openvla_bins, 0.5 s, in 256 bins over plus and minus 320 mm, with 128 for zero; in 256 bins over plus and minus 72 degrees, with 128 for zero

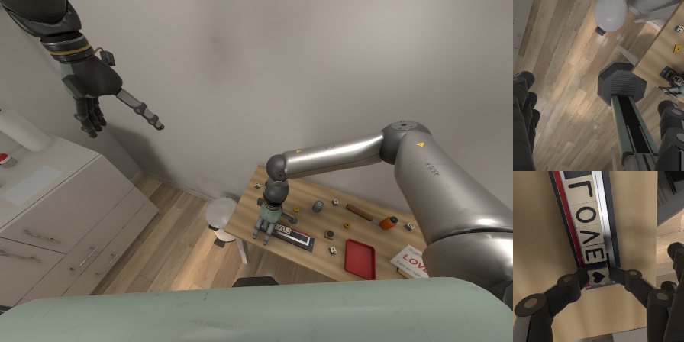R 51 208 694, -4 66 75, -49 64 -59, 17, tips 0 -18 145, 23 78 145, 0 17 146, -23 78 145. L -319 -113 419, 0 61 79, 100 -3 3, 126, tips 0 76 145, 23 -74 147, 0 -74 147, -23 -74 147. Base. Camera 727, 0 -61 -79

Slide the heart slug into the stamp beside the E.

134 131 126 131 129 127 6 128 128 128 128 128 128 128 128 128 128 128 128 128 128 128 128 128 128 255 128 128 128 128 128 128 128 128 128 128 128 128 128 128 128
